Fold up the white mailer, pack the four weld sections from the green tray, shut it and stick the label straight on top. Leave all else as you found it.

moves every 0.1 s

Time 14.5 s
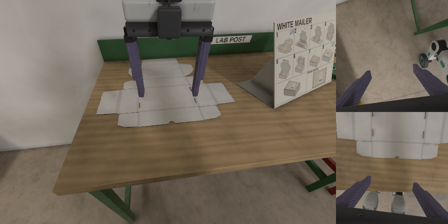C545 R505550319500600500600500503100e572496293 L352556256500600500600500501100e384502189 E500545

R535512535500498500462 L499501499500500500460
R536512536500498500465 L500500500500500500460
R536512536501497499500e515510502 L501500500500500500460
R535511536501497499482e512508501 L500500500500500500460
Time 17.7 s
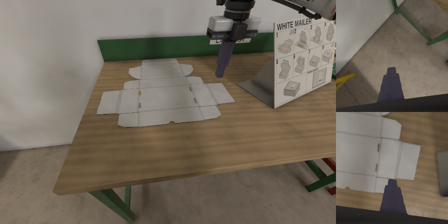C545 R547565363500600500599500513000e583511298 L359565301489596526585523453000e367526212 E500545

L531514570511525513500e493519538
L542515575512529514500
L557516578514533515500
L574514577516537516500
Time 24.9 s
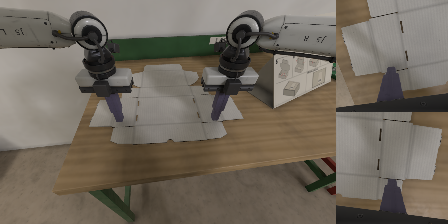C545 R542588334500600500600500503000e604517291 L462588331500600500600500502000e403509287 E500545

R501516533500495500500 L501517521500495500500
R500519525 L500519516
R500517509 L500515505
R500509501 L500508500
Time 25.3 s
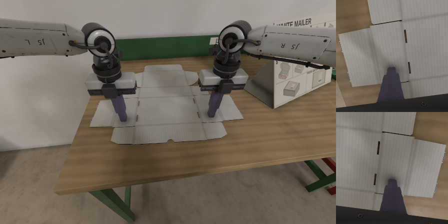C545 R542594343500600500600500507000e599521295 L462594338500600500600500507000e406513291 E500545

hold
hold
R500507493 L500506495
R500507485500502500500 L500506490499502500500
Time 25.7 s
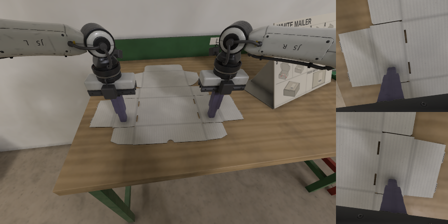C545 R542594342500600501600500507000e600521294 L462594337500600501600500507000e405512290 E500545

R500507479499503500500 L500506487499503500500
R500507478498502500500 L500506486499503500500
R500507479498502500500 L499506486499502500500
R500507479499503500500 L499506485499502500500
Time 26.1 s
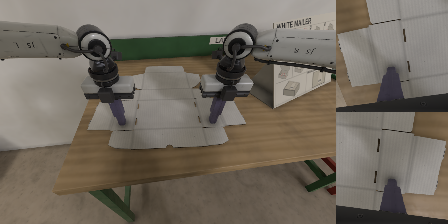C545 R542594335500600502600500503000e604520292 L462594332500600501600500503000e403512289 E500545

R501507478 L499506485499503501500e496497496
R501507479498502500500 L499506486498503501500
R501507486 L499506490
R500507492
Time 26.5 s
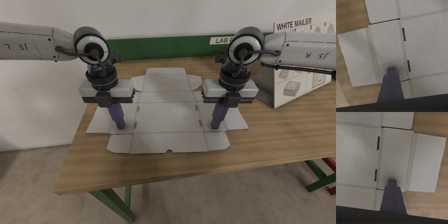C545 R542594329500600502600500500000e607520290 L462594329500600501600500500000e401510287 E500545

hold
hold
R500497496e499494499 L499496497
R501489499 L498488500
R506487519 L493486518
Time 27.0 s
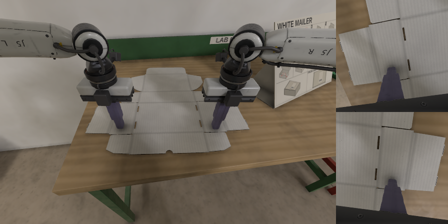C545 R543592328500600500600500500000e607518289 L462592328499600500600501500000e401509286 E500545

R511492538500499500500 L487492536500499500500
R513497546 L485497544
R514497547 L485497544500499500500
R514496547500499500500 L484496543e517505512
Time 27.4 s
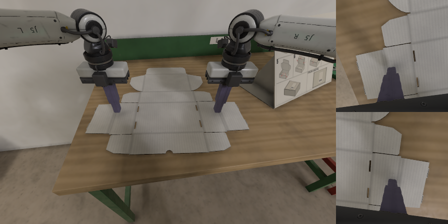C545 R548589347500600499600500501000e600519293 L455589346500600499600500501000e406513291 E500545

R514497547 L484497544501499500500e521505513
R513497546501499499500 L485497544501498500500
R512498544502499499500 L486499541
R508508530 L492508526
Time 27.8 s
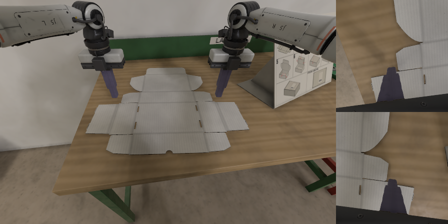C545 R553588367500600499600500503000e586522300 L449588364500600499600500503000e417517297 E500545

R503519514 L498519511
R500520505 L501520503
R498515502 L501515501
R499508501 L501507500
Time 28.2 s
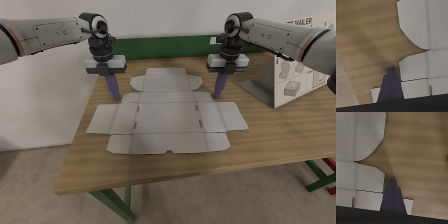C545 R554595371500600500600500503000e583526302 L448595367500600500600500503000e419521299 E500545

hold
hold
R496505500 L504504500
R493504500 L507503499
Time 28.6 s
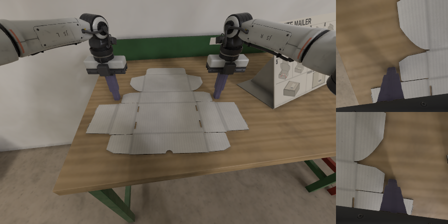C545 R554595371501600500600499503000e583526302 L448595367499600500600501503000e419521299 E500545

R489504499 L511503499
R487503499500499501500 L512502499
R489500499 L509499499
R492495500 L506494499
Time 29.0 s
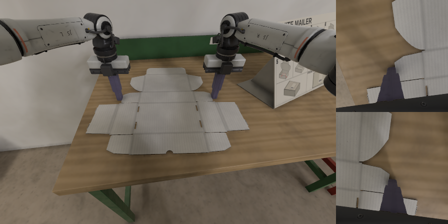C545 R551594370501600500600499503000e582526302 L451594367499600500600501503000e420521299 E500545

R493488500 L506487500
R491482499 L509482500
R487480499 L513480500
R487481500 L514481500
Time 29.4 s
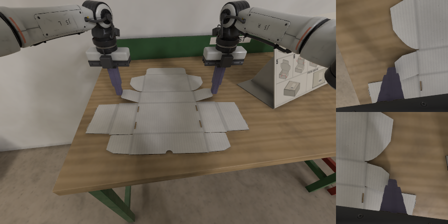C545 R549587370502600500600498503000e580523302 L453587367498600500600502504000e422518299 E500545

R498490500 L502490500
R512503500 L488503499
R515518501 L485518500
R507527500500500501500 L493527500
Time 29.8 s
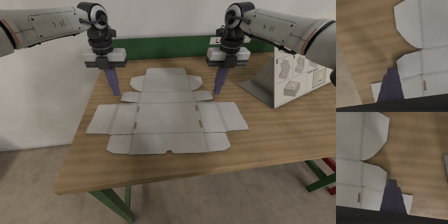C545 R553590370500600500600500504000e582524302 L450590367500600500600500503000e419518298 E500545

R497521500500500503500 L503521500500500497500
R491507500500500506500 L509507500500500494500
R490494500500500511500 L510494500501500489500
R491488500499500515500 L509488501501500485500e484499494
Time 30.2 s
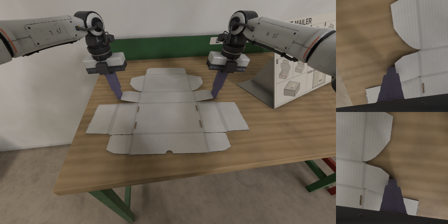C545 R550592370488599500599512503000e586527301 L452592367512599501599488503000e416522298 E500545

R487485499499500517500 L513485500500500483500
R484484499499500517500 L516483500500500483500
R479484499499499517500 L521484500500501483500
R474485499500499516500 L525486500500501484500
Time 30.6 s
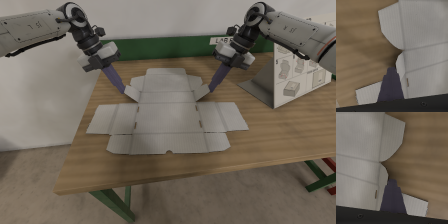C545 R543585370463593498593537504000e590528300 L459585367536593501593464503000e410523296 E500545

R471489499500500510500 L528489501500500490500
R469492499e490494502 L531491501
R467498499500500501500e486495504 L533499501501500499500
R468506499 L532507501
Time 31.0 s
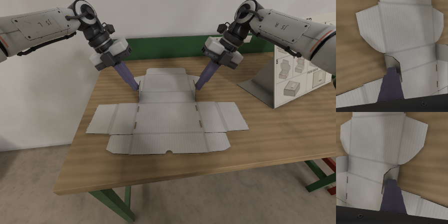C545 R531582370458591499591542503000e587527301 L471582367542591502591458503000e414523297 E500545

R472514499 L528514500
R477518500 L524518501
R484519500 L517518501
R490516500 L510516500
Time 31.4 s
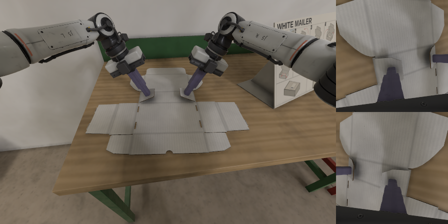C545 R520590369458591498591542503000e581531302 L482590368542591502591458503000e419526300 E500545

R495514500 L505514500
R497512499 L503512500
R498509500 L501509500
L501508500499500500500
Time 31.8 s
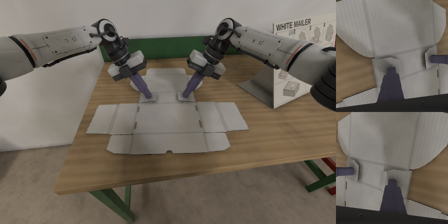C545 R520592370458591499591542504000e581533303 L483592368542591502591458503000e420528301 E500545

hold
hold
R505486500499500498500 L494486500499500502500
R513465500499500495500 L487464500499500505500e503475497
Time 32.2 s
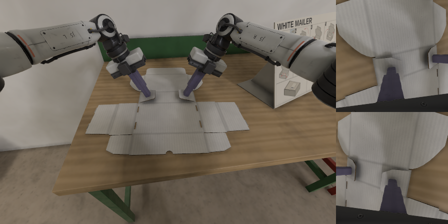C545 R521588369460592498592540503000e581531302 L481588367540592501592460503000e420526299 E500545

R523452501501500492500 L478451500500500508500
R528455498501500489500 L473455497500500511500
R532469490500500488500 L469470488499500512500
R534481479500500489500 L467481477499500511500
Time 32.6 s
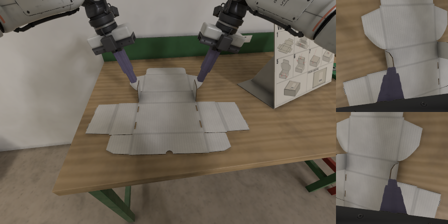C545 R534571366475597499597525504000e582519301 L469571364525597501597475503000e420514297 E500545

R536491469500500490500 L466491467500500510500
R534498462500500491500 L468498460500500509500
R527507457499500492500e542493477 L475507456499500508500e465489476
R520514454499500493500e536496478 L482514453499501507500
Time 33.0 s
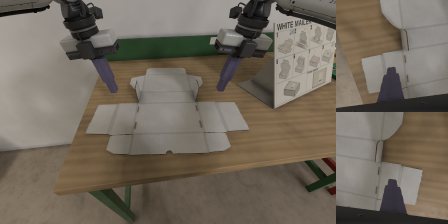C545 R548572349488599500599512503000e600515292 L456572346511599501599488503000e404508287 E500545

R516518453499500494500e532501479 L487518452499501507500
R514520452499500494500e528503480 L489519452498500506500
R513521452499500494500e524503481 L489520452498500506500
R512521453499500494500 L490521452499500506500
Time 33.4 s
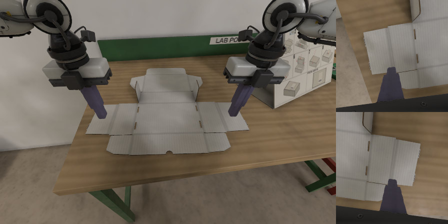C545 R554581328498600501600502503000e614516282 L451581324502600501600498503000e392507278 E500545

R509522459 L493523458
R506525467 L496525468
R501526482 L499526482
R498524494 L501524494
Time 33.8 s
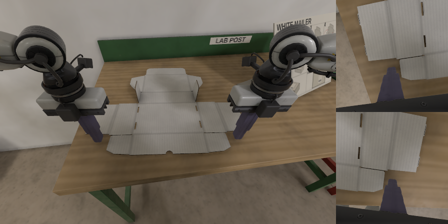C545 R556591317500600501600500503000e621520277 L450591313500600501600500503000e386511274 E500545

R498519500 L502518500
R498512500 L502512500
R496505500 L504506500
R493504500 L507503500e507496505
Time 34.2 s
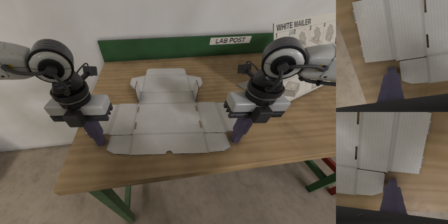C545 R556595317501600500600499503000e620522279 L450595313499600500600501503000e387513276 E500545

R489504499 L511503500
R487503499 L511502501
R489500499 L508499501
R493495500 L506494500
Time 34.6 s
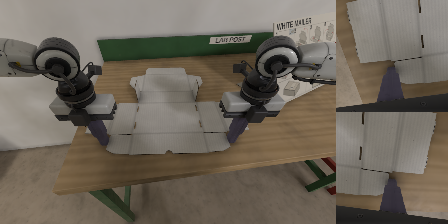C545 R553595316501600500600499503000e618521280 L453595313499600500600501503000e390511277 E500545

R493488500e496491501 L506487500
R491482500 L509482500500500499500
R488479500 L512480501
R488481500 L512481500
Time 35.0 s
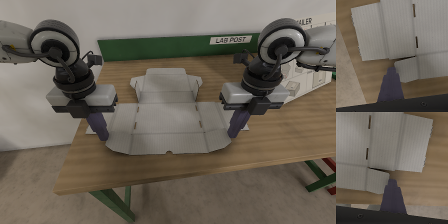C545 R551587316501600500600499503000e616517281 L455587313498600500600502504000e391508278 E500545

R500490501 L500490500
R513503501 L486503500
R514517500 L485517500
R507526500 L494526500e494509499
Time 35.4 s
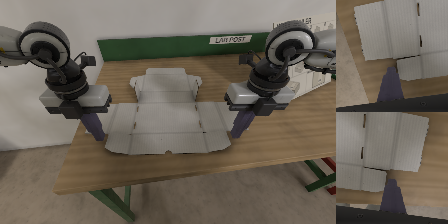C545 R554589316500600500600500503000e619519279 L452589313500600500600500503000e388510275 E500545

R498520501500500503500 L503520501500500497500
R491507500500500506500 L509507500501500494500
R489495499500500511500 L510494500501500489500
R491488499499500515500 L509488500500500485500
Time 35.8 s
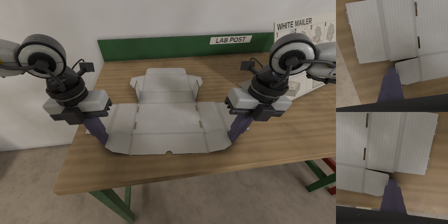C545 R552592316488599499599512503000e622523276 L454592313512599500599488503000e385513273 E500545

R488485500500500517500 L512485500500500483500
R485484500500500517500 L515484500501500483500
R480483500500500517500 L520484500501501483500
R475485500499500516500e505501493 L524485500500501484500
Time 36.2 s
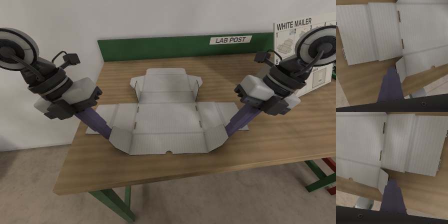C545 R545585316464593499593537503000e628526270 L461585313536593501593464503000e378518266 E500545

R472488500500500510500e497498504 L527488501500500490500
R470491499e489494514 L530492501
R468500499500500501500 L533499501500500499500e518489521
R468507499 L532506501e519491521
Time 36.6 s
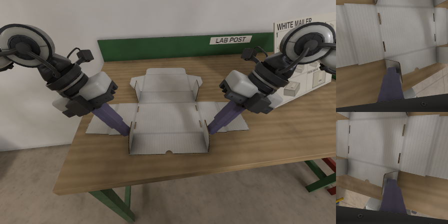C545 R531583316458591499591542503000e624524275 L475583314542591501591458503000e382516271 E500545

R472513499 L528513501
R476517499 L523518500
R483518500 L516518500
R490516500 L510516500
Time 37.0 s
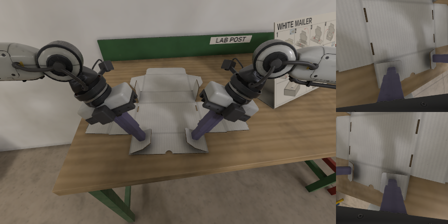C545 R522590315458591498591542503000e618525282 L484590314542591501591458503000e389516279 E500545

R495514500 L505514500
R498512499 L503512500
R499509499 L502508500
L501508500
hold
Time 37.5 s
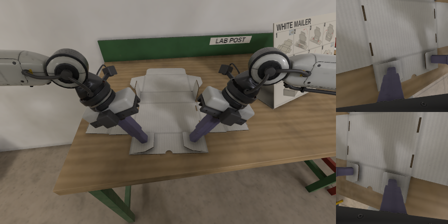C545 R522592316458591500591542503000e617526283 L484592314542591502591458503000e390517281 E500545

hold
R505486499499500498500 L494486500499500502500
R512465499499500495500 L488464500498498504500e498482491
R520454500500500492500 L486453504495489502500e496478487
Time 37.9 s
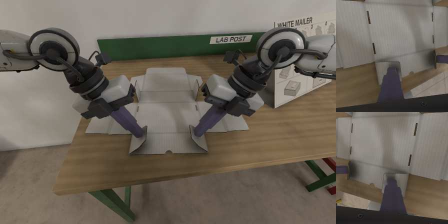C545 R525582315462593499593538503000e617523281 L481582314539592501592461507000e389514278 E500545

R526457500500501490515 L489457510490479498512e497483489
R523467501498509489500 L499470518486472495500
R517477501497518489540 L511482523483469493532
R509487501496527491500e489478501 L522494527482469491500
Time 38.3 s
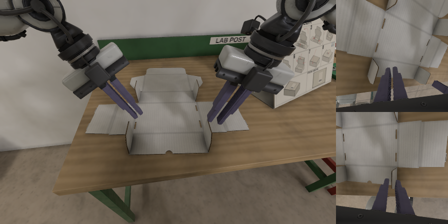C545 R534569316477597502596523484028e616513280 L483570323547589499575461553017e390509277 E500545

R503494501495534492540e488479502 L529503530481469491540
R500496501495536493527e485481504 L532506530481469491525
R500496501495536493535e484482505 L533506530482469490524
R500496501495536493500e483483505 L532507529483470490500
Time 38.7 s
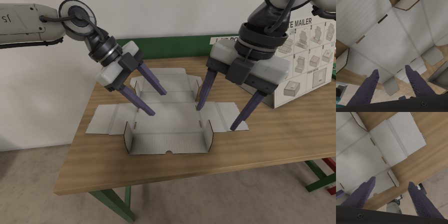C545 R534568316490599503574509434092e609504281 L497573336559581499535475590070e400511286 E500545

R500497501496537493523e482484505 L531510527483473491500
R499502501496537494500 L531519519486479493500
R499510500497536496500 L531528512490485494500
R498524500498535498500e491498505 L531532509491488495500
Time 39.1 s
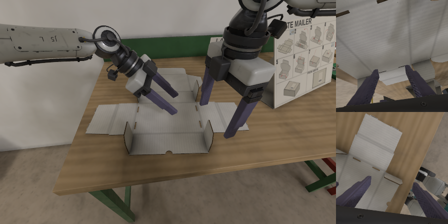C545 R534569316499600500534501406110e602499283 L509581343566575501507492599070e409516293 E500545

R497534500499532499500e493501505 L528529507491489496500
R498524500500520500500e497503504 L517518504495493497500
L506506501
hold
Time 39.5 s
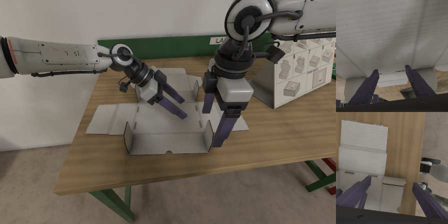C545 R533579316500600500503500400110e600500285 L517589345569572502497500600070e414521297 E500545

R500500500
L499502500
R500500500500500500500 L499507500
R500502500 L500514500
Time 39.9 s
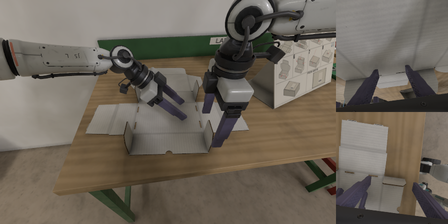C545 R533579316500600500503500400110e601500285 L517591345569572502497500600070e414522297 E500545

R500511501 L500517500
R499519502500500500490 L500516500
R500514507 L500517500
R500505514
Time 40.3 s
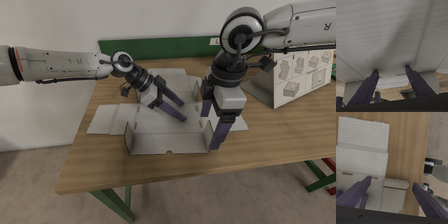C545 R533584319500600500503500400110e600503287 L517593346571570502497500600070e414525298 E500545

R500497515
R499492516
R499489518
R500489520
